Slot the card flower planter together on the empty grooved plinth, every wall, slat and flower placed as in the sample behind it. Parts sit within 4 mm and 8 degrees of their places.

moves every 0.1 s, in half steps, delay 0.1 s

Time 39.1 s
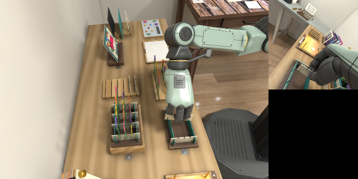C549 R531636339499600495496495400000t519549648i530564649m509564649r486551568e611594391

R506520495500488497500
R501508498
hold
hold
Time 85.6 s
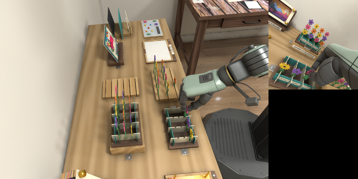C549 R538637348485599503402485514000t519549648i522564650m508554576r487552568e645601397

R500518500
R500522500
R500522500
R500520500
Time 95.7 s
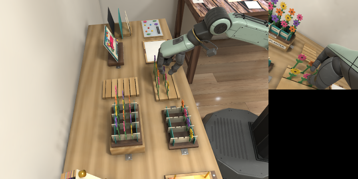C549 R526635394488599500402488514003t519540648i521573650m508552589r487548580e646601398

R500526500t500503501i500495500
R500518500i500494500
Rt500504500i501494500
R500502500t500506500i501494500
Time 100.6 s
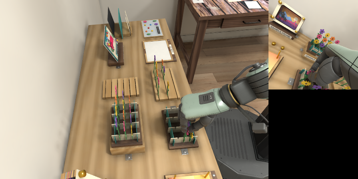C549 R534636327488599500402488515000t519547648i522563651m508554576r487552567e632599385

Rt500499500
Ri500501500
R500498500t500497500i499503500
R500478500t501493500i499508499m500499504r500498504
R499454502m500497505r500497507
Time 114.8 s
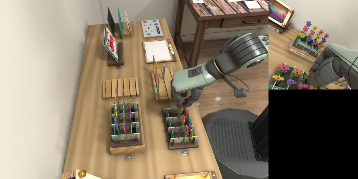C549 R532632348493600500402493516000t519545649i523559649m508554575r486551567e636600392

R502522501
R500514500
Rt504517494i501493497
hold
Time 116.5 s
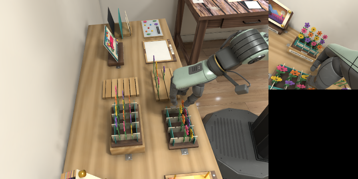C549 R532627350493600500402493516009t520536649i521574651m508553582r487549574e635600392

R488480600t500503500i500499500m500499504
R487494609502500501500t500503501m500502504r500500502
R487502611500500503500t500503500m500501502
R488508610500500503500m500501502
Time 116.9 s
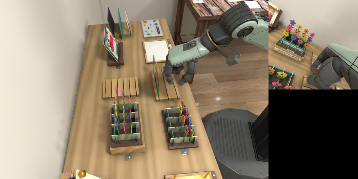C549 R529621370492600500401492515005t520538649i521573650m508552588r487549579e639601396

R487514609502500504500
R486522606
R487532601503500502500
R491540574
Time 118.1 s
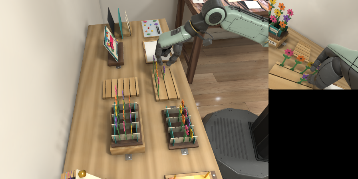C549 R525633405488599500402488514003t520540649i521573650m508553590r486549580e645601399

R500530500t499501500i500498500
R500526500t500504500i501494500
R500518500t500504500
Rt500505500i501494500
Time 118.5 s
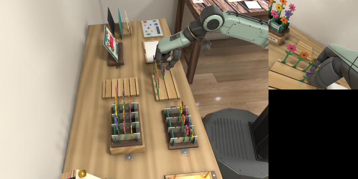C549 R525639405488599500402488514001t519542649i521571651m508553590r486549580e646601399

Rt500504500i501494500
Rt500504500
Rt500504500
Rt500505498i500494498m500500499r500500499
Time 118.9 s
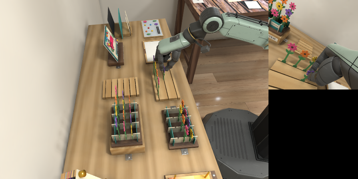C549 R525640405488599500402488514000t520546649i522565651m508553590r486549580e646601398

R500498500t501510496i502488496m500500496r500500496
R500492500t502515494i503483493
R500478500i503485494m500500496r500500496
R501462496i502485494m500500496r500500497
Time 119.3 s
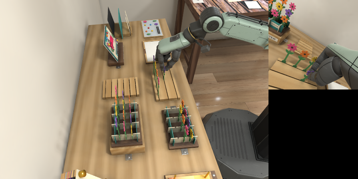C549 R525639405488599500402488514000t520547648i523562650m508553586r486549576e646601398

R504450478m500500496r500500497
R506444456m500500496r500501497
R510450435
R513464419m500500496r500501497
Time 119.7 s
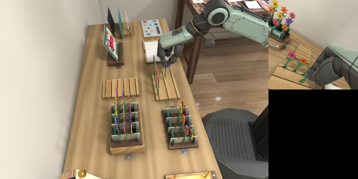C549 R526629401488599500402488514000t519548648i522563650m508553581r486549573e645601399

R513474411
R513480409m500500497r500501497
R514486407m500501498
R515492408
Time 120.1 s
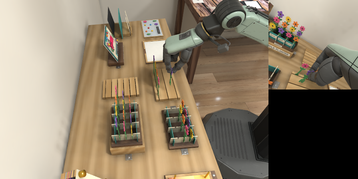C549 R529623381488599501402488514000t519548648i522563650m508553577r486550569e644601398

R514504410r500501499
R513518419
R509528443
R505532471
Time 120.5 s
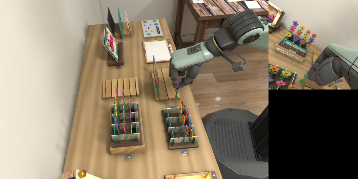C549 R532623362488599501402488514000t519548648i522563650m508554576r486551568e641601396

R503520490
R501506498
hold
R499500502
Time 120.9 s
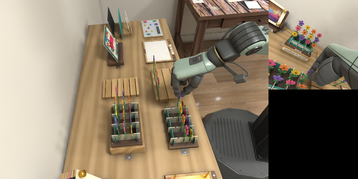C549 R532628358488599500402488514000t519548648i522563650m508554576r486552568e642601396

hold
hold
R500500500500500503500
R499502502502498504500
R499506502
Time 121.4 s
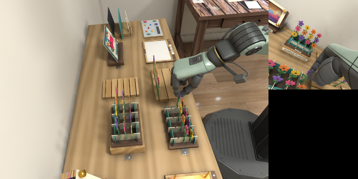C549 R532628358487599501402487514000t519548648i522563650m508554576r486552568e642601396

R500512500
R500514500
R500516500
R502520501
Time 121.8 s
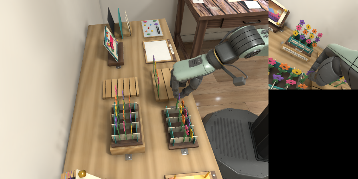C549 R532630358486599501402486513000t519548648i522563650m508554576r486552568e643601397

R502522501
R500522500
R500522500
R500516500
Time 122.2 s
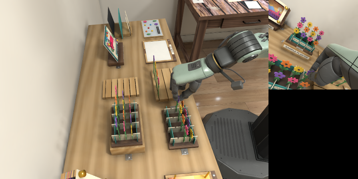C549 R532634358486599501402486513000t519548648i522563650m508554576r486552568e644601397

hold
hold
R502500501t502511496i502489496
R502498501t501504499i501496499
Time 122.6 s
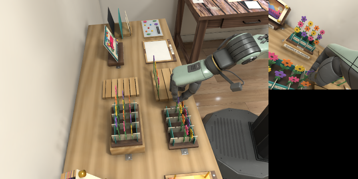C549 R532635358486599501402486513000t519548648i522563650m508554576r486552568e644601397

R500498500t500499500i500501500
hold
Rt500499500
Ri500501500
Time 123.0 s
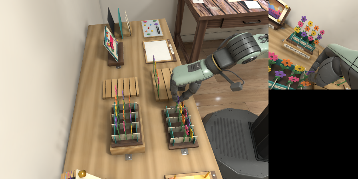C549 R532635358487599501402487513000t519545648i522565651m508554576r486552568e644601397

R500498500t500497500i499503500
R500480500t501493500i499508499m500499504r500499503
R499456502t500494500m500500505r500499506
R495442516t500497500i499505500m500499504r500499506
R489442540m500499508r500499507
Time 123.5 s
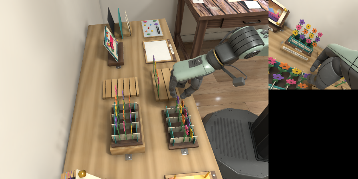C549 R532629359486599501402486513004t519540648i521571650m508553580r486550572e643601397

R481454564t500501500r500499505
R475468582m499500506r500498505
R473480590
R473486593498502499500m500500502
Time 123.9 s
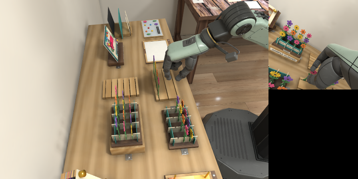C549 R528620374487599501402487513003t519540648i521573650m508552588r486549579e641601397

R473490593
R473494593
R473498593503500500500
R472500592
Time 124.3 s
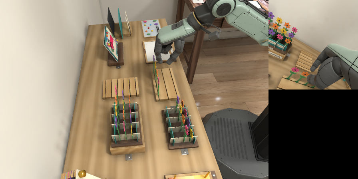C549 R522618394487599500402488514003t519540648i521573650m508552589r486548580e638601398

R473512590
R475522584
R482530562501502498500
R490534535
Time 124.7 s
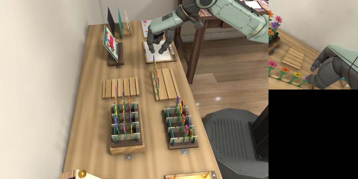C549 R516621414488599500402488513003t519540648i521573650m508552589r486548580e632600401

R496524515
hold
R501502498
hold
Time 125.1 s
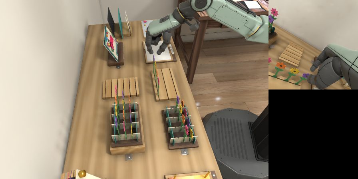C549 R515625417489599500402489514003t519540648i521573650m508552589r486548580e632600401

hold
R496506499
R491514498
R494524498
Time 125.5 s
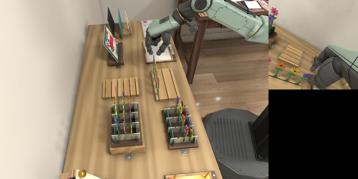C549 R515627416489599501402489514003t519540648i521573650m508552589r486548580e632600401

R498530499i500499500
R500528500t500504500i501495500
R500518500
R500510500t500504500i501495500
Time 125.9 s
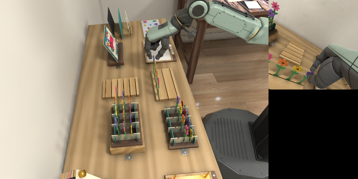C549 R514632416489599501402489514000t519542648i522570650m508552589r486548580e633600401

Rt500504500i500495500
Rt500504500i500495500
Rt500504500i500496500
Rt500501500
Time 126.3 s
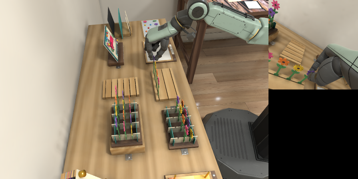C549 R514633416489599501402489514000t520546649i522565651m508552589r486548580e633600401

R500498500t501506498i502491497m500500498r500501498
R500494500t501512495i502486494m500500496r500500496
R500480500t502515494i503485494
R501464498t502516495m500500496r500500496
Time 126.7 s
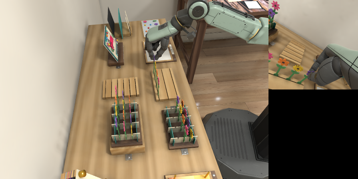C549 R514632416488599501402489514000t519547648i522563650m508552586r486548577e633600401

R512444491t502515495m500500496r500500497
R525428481i502485494m500500496r500500497
R543430465t501513495m500500496r500501497
R558438451
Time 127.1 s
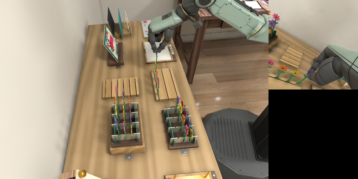C549 R518619413488599501402488514000t520548648i523563650m508552582r486548573e632600401

R562450437t502514495m500500496r500501497
R553458425
R540468412m500501497r500501497
R526474404
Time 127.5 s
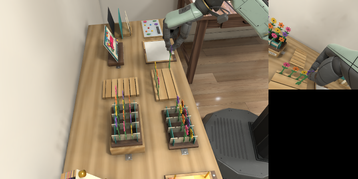C549 R530608399488599501402488514000t520548648i523563650m508552577r486550569e639601399

R516478401
R507480399m500501499r500501499
R501484397
R497484396
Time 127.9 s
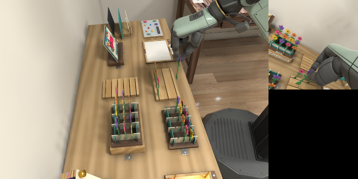C549 R533603377488599501402488514000t520548648i523563650m508554576r486551567e638601396

R494488397
R493490398
R491496397
R491504397
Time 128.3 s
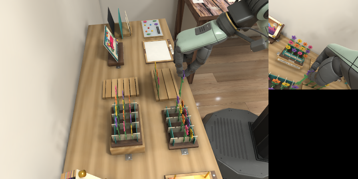C549 R532601354488599501402488514000t520548648i523563650m508554575r486551567e629599389

R493518401
R494534407
R494554422
R494572442
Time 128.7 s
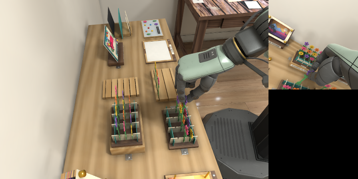C549 R530606333489599501402488514000t520548648i523563650m508554575r486551567e624597380

R496572466
R499558489
R500534500
R500512503
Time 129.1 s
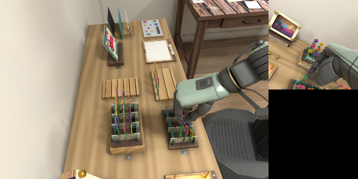C549 R529620326489599501402489514000t520548648i523563650m508554575r486551567e625597379

hold
Rt503514495
hold
R500502500500502503500
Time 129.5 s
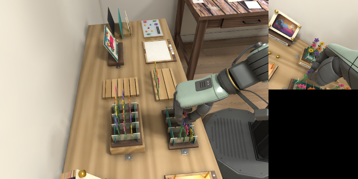C549 R529621326488599501402488514000t520548648i523563650m508554575r486551567e626597380

R500502500504504505500
R500506500
R499510502502502501500
R500514500
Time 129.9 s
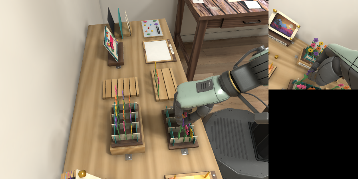C549 R529622326486599503402486516000t520548648i523563650m508554575r486551567e626598380

R500514500
R500518500
R502522501
R502524501
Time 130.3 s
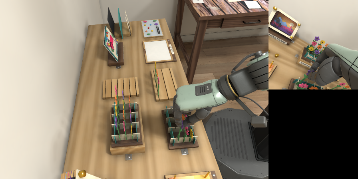C549 R529625326486599503402486516000t520548648i523563650m508554575r486551567e627598380

R500522500
R500516500
hold
R502504501
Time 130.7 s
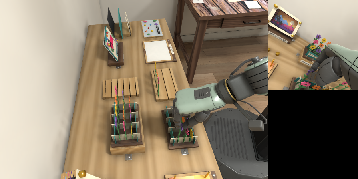C549 R529629326486599503402486516000t520548648i523563650m508554575r486551567e628598381

hold
Rt503512496i501487496
R500502500t501505498i500495498
R500500500t500499500i501500500
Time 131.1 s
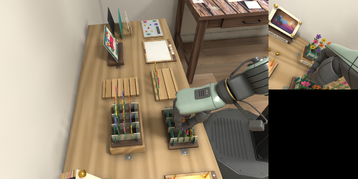C549 R529629326486599503402486516000t520548648i523563651m508554575r486551567e628598381

Ri501501500
Ri500505501
Rt500501499i499507501
Rt500500499i499505500
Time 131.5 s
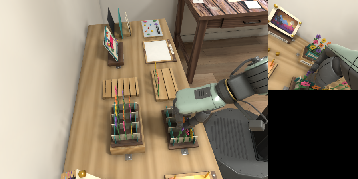C549 R529628326486599503402486516000t520545649i524562650m508554575r486551567e628598381

Rt501495499i499512499m500499503r500499502
R499486502t500493500i498515498m500498508r500499506
R500462500t500495501i498510498m500499510r500497508
R497444513t500499501i499502500m500500506r500498508
